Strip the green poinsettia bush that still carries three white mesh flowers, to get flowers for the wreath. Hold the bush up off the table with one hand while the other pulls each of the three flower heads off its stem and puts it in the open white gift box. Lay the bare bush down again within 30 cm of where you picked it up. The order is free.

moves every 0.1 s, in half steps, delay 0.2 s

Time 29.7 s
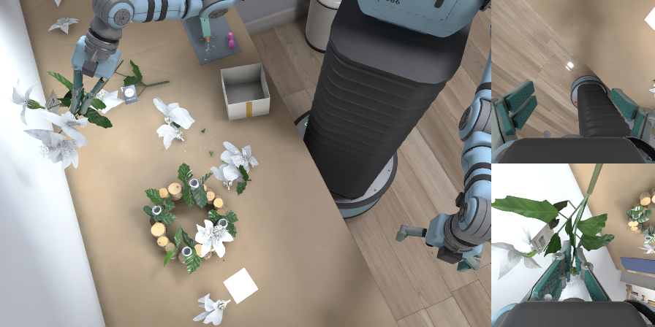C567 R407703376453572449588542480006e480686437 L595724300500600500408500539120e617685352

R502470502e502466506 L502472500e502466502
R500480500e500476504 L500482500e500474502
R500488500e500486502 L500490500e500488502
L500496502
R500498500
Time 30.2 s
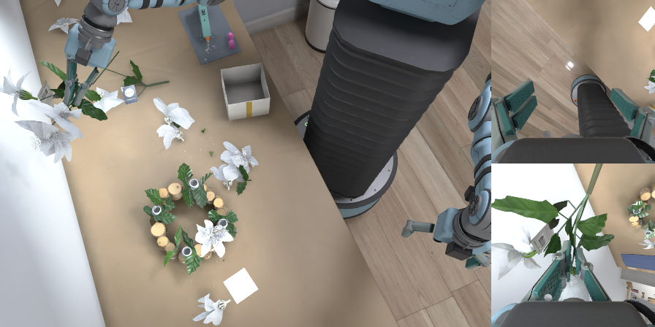C567 R407695376453572449588542479006e480676437 L595715300500600500408500539120e617676352

L500498500
hold
hold
E507499
E530497
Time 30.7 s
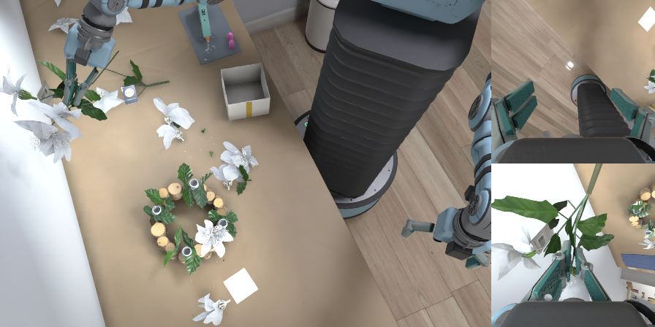C567 R407695376454573449588542480006e480676437 L595715300500600500408500539120e617676352

E562493
E592490
E607489
E602489
E577492
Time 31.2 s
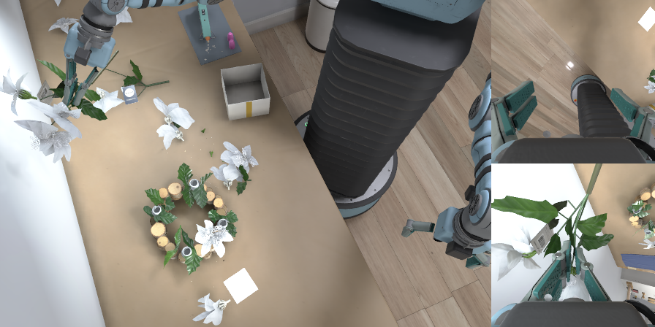C567 R407695376453573449588542480006e480676437 L595715300500600500408500539120e617676352

hold
hold
hold
hold
hold
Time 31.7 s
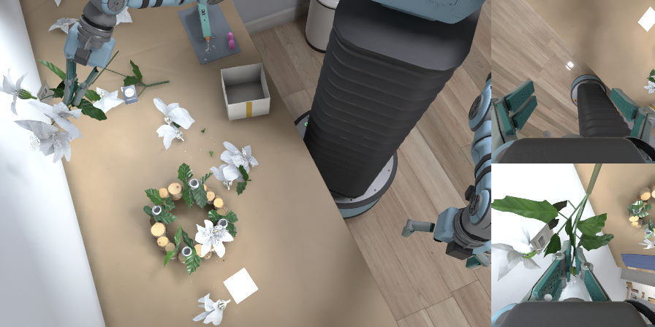C567 R407695376453572449588542480006e480676437 L595715300500600500408500539120e617676352

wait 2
R515508486507486505500 L497502501502504504460
R527518472513474509500 L494504501502508508460
R534522465515468510500 L494504501500510510460
R536522466514466512500 L494504501500510510460
R536522466512466511500 L494504501502510511460
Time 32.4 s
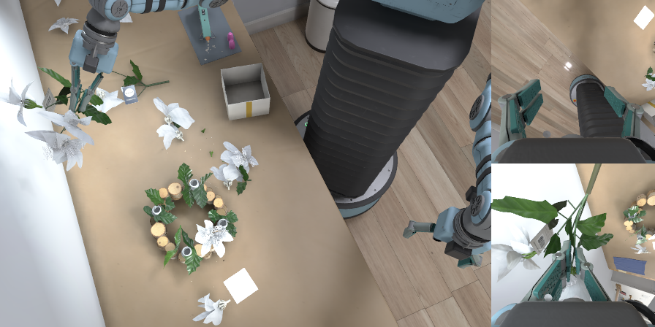C567 R412698372457574448588548496006e481678435 L594716300495600501410496543085e618677352

R534522468513468509500 L496504502502510511470
R537522467513468509500 L496502502502510511500
R538520470512468511500 L494502501500510510500
R538520470509466511500 L494502501500510510500
R538520470509466511500 L494502501500510510500
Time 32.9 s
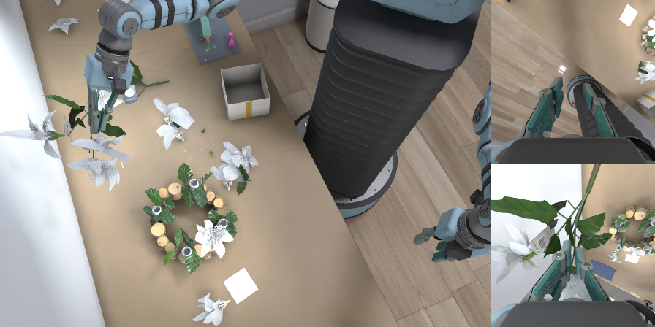C567 R421704363466576445579555528006e484681431 L592717300486599503415487551036e621678352

R540520470510466510500 L493500503500510510500
R539518471510466510500 L493500503500510510500
R538518473509466511500 L496502502500510510500
R541518472508466513500 L496502502500510510500
R541518472508466510500 L494500501499510512500
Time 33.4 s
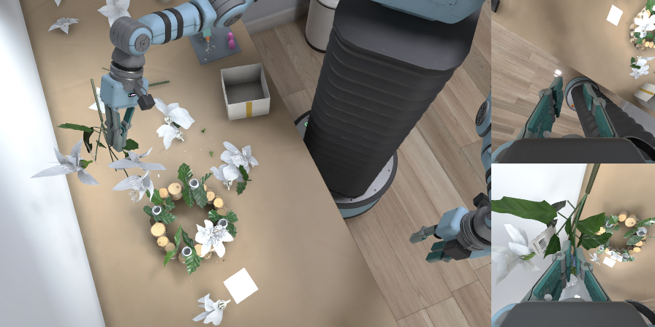C567 R430709356475578443562558553006e486683428 L590717301479598505421480558036e622679352

R542518475508466510500 L493498503499510512500
R542518475506466512500 L495498504499510512500
R542518475506466512500 L496498502500510510500
R543518476505466511500 L496498502500510510500
R543516476505466511500 L494498501499510512500
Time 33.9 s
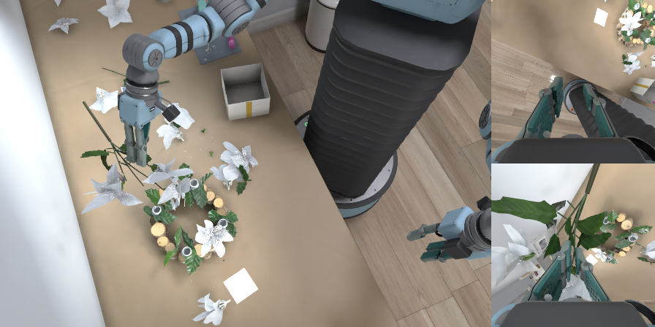C567 R441714349484580442535560572006e490686424 L589717301470595506429473566036e625681352

R543516476505466511500 L495498504499508512500
R542514478504464512500 L495498504498508510500
R545516480502464511500 L496498502498510510500
R545514480502466511500 L496496502499510512500
R545514480502466511500 L495494504499510512500
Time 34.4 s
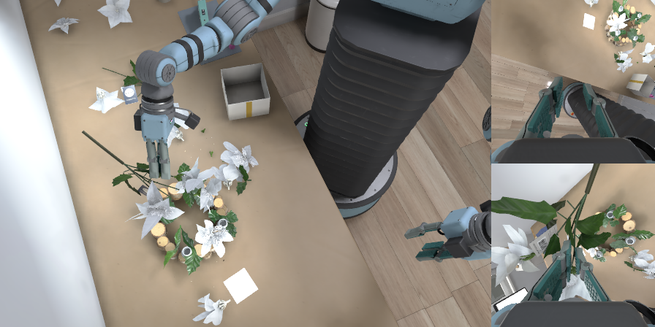C567 R454719342495581442500558581006e495689420 L587717302461592508439467572036e627683351

R545514480501466513500 L496496502498508510500
R545514480499466512500 L498496503498508510500
R544512482499466512500 L498494503498510510500
R546512483500464510500 L496494502498510510500
R547510484499464512500 L495494504496508512500
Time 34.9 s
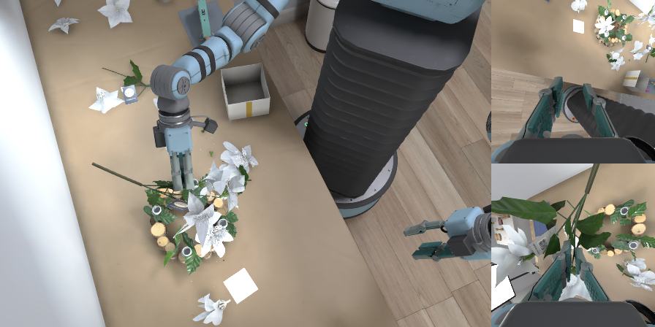C567 R466723337504581442468556577006e499692417 L586715302453587511449463578036e630684351

R549510483498464510500 L497494505496508512500
R547512484498466510500 L498494503498508510500
R547510484498466510500 L498494503498508510500
R546508486495466511500 L498494503496508512500
R548508487495466511500 L498492503496510512500
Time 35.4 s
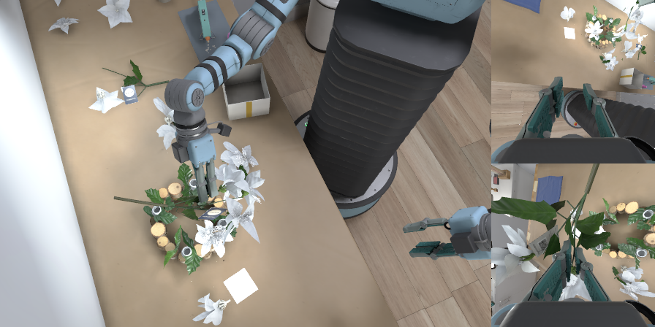C567 R477726333513582444443552563006e503693414 L585714303446583512458461582036e631685351

R547508489495466511500 L498492503496510512500
R550510488495466511500 L498492503496508512500
R548510490493466510500 L499492504498508510500
R548508490493464510500 L499490504498508510500
R548506490493466510500 L498490506495508511500
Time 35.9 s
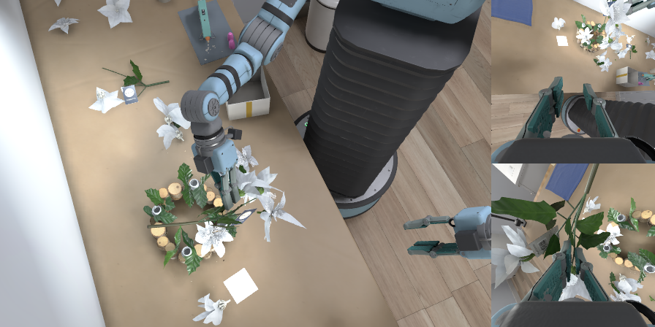C567 R490728329522581445421547538005e508695411 L585712304438577513469460586036e634686352

R548504490490466510500 L498492506495508511500
R547504491490466510500 L499492504496508512500
R547504491492466509500 L499490504496508512500
R546504493492468509500 L499490504495508511500
R548502494489468509500 L499490504495506511500
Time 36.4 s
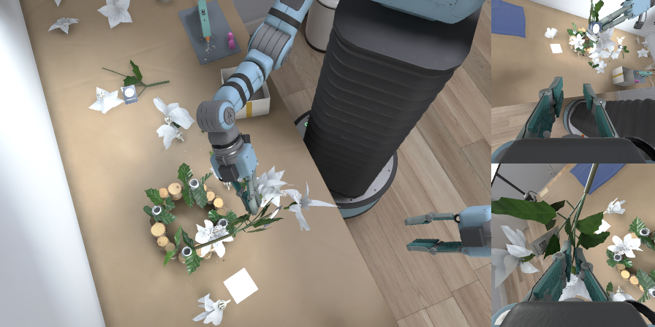C567 R503730327531579447409541507005e513697409 L584710305432571515480461590036e636687352

R547502496489468509500 L501490503495506511500
R548502494490468508500 L499488504495508511500
R545502495490470508500 L499490504498508510500
R545502495487470508500 L501490503498506510500
R541502497487470508500 L502490504495506511500
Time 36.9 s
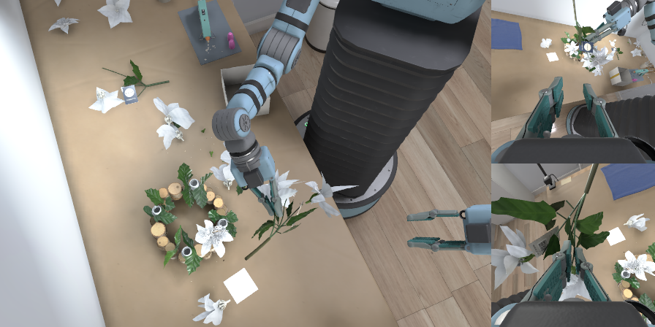C567 R515731325540577451408532477005e518699407 L584707306426565517489464593036e639689352

R544500496488470506500 L501488506495506511500
R543498498488472506500 L501488506496506509500
R542498500488472506500 L502488504496506509500
R542500500487472508500 L502490504496506509500
R540500499485474507500 L501490506495506511500
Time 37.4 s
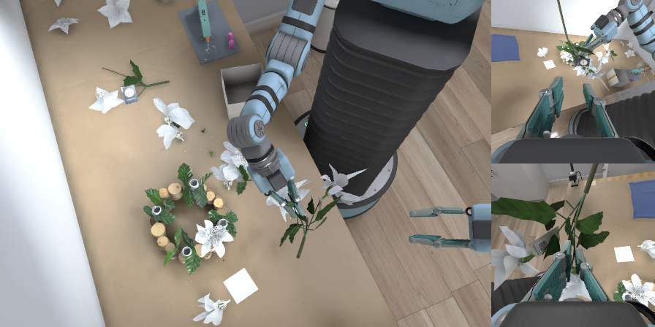C567 R527731324547575453416521450005e523700405 L584704307422559518498467595036e641689352

R540498499487474505500 L501490506495504511500
R539498500488474504500 L502490504496504509500
R538496502487474505500 L502490504496506509500
R535496502487476505500 L502488504496506509500
R536496501487476505500 L502490504494504508500
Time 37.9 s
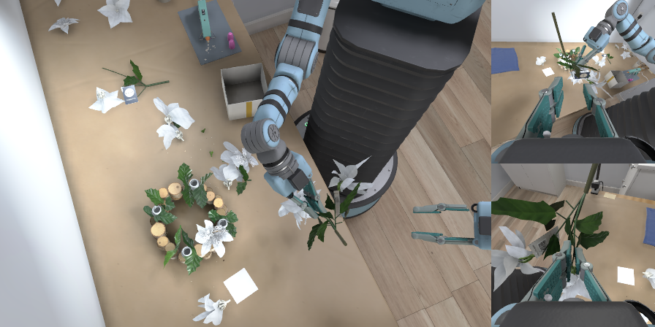C567 R538731324554572457430509429005e528700404 L585702308417553520505472596036e643690353

R536496501488478504500 L501490506495504507500
R535496502488478504500 L501490506496504509500
R533496501488478504500 L502488504496504509500
R533496501485478504500 L502490504496504509500
R530496502485480504500 L502490504495504507500
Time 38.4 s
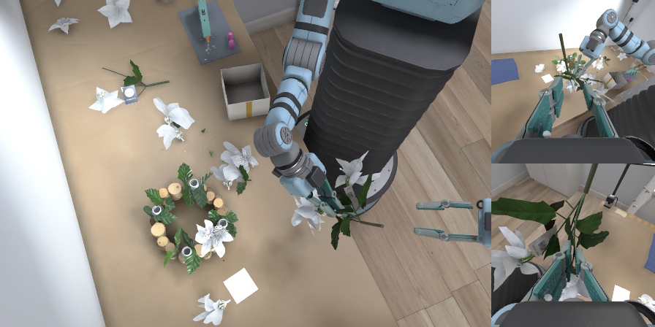C567 R548730324560570461449496414005e533701403 L585699309414547521511477597036e645691353

R528496502488482504500 L504490505495504507500
R518496503493488500500
hold
hold
hold
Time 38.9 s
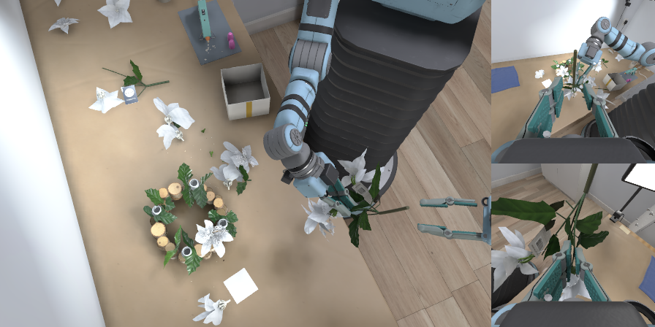C567 R554730324563568462460487409005e535701402 L586697310413543522514481597036e646691353

hold
hold
hold
hold
hold
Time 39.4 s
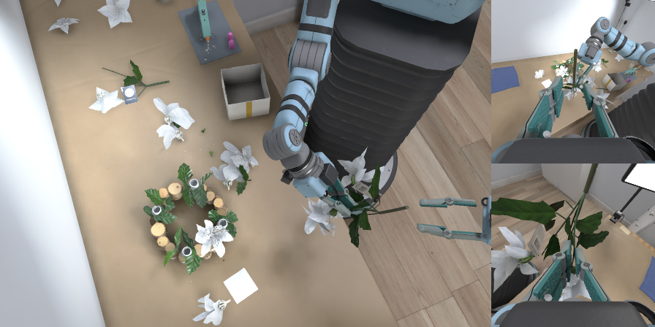C567 R553730324564567462460487409005e535701402 L586697310413543522514481597036e646691353

R487500505 L476500510
R471500514 L448502522498498496500
R451500522 L421504533496496495500
R437500527500500500500 L406504537
R431500530 L399508540498498499500
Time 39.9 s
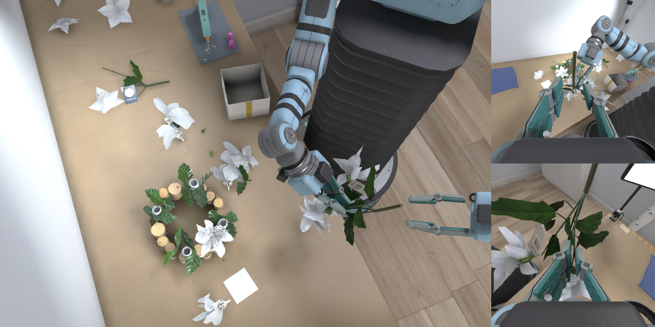C567 R548730327563568462460487409005e531702404 L576697313413546520513482597036e640695356

R431500530 L399510540498498499494
R437500527 L407512535
R450500524 L421514530500500500494
R464500517 L438514523
R480500508 L458512515500500500497
